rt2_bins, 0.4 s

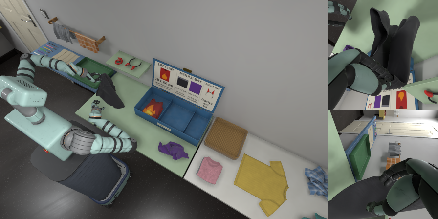R 341 22 296, 74 7 -67, 11 97 23, 44, tips 12 11 104, 18 68 105, 3 67 105. L 487 101 441, 94 -19 -28, 34 49 81, 0, tips 12 -38 102, 18 -45 106, 4 -44 105. Base. Camera -83 -767 1385, 48 28 -83, 51 -86 1

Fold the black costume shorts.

0 126 154 137 95 83 137 116 128 128 128 128 128 128 128 128 128 128 129 128 128 128 128 255 128 128 128 128 128 128 128 128 128 128 128 128
